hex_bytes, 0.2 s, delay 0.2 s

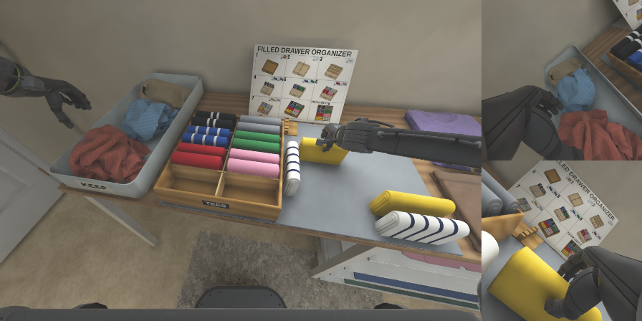R 292 449 448, 4 98 21, 16 -21 96, 33, tips 13 14 104, 18 59 105, 3 59 105, -11 59 102, -23 55 92. L -421 286 389, 0 100 0, 0 0 -100, 63, tips 13 -1 104, 17 -77 105, 3 -77 105, -11 -77 102, -22 -76 91. Base. Head 0 50. Camera 547, 0 77 64, 100 0 0

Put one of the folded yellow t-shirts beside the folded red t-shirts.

7FE83F6E2800800800C54800800800800800800800800800800800800800800800800800800800800800367800800800800800800800800800800800800800800800800800800800800
